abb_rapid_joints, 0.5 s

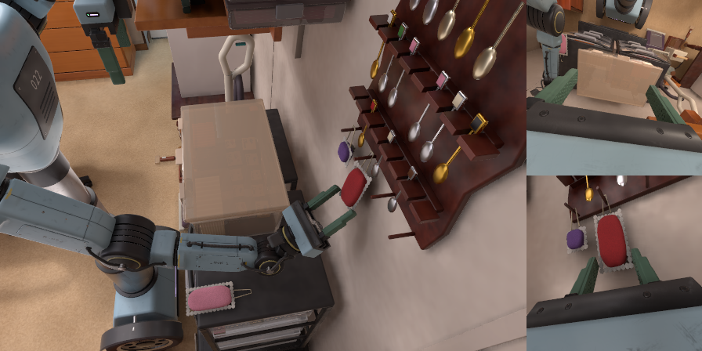R joints 39 5 7 43 -19 53 -156, 682 -282 317, 73 15 66, 19 -98 2, 54. L joints 129 10 -86 98 129 -94 91, 291 -30 520, 0 0 -100, 0 100 0, 110. Torso joints 537. Camera 454 -597 866, 12 59 -80, 99 -17 2
T_ROB_R: MoveAbsJ [38.5,5.2,6.9,42.6,-19.3,53.3,-155.9], vmax, fine, tool0;
T_ROB_R: g_MoveTo 53.6;
T_ROB_L: MoveAbsJ [128.7,10.0,-86.4,97.8,129.2,-94.1,90.7], vmax, fine, tool0;
T_ROB_L: g_MoveTo 110.0;
Set_torso [536.8];

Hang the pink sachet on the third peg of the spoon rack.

T_ROB_R: MoveAbsJ [38.5,5.2,7.0,42.4,-19.3,53.6,-156.0], vmax, fine, tool0;
T_ROB_R: g_MoveTo 82.6;
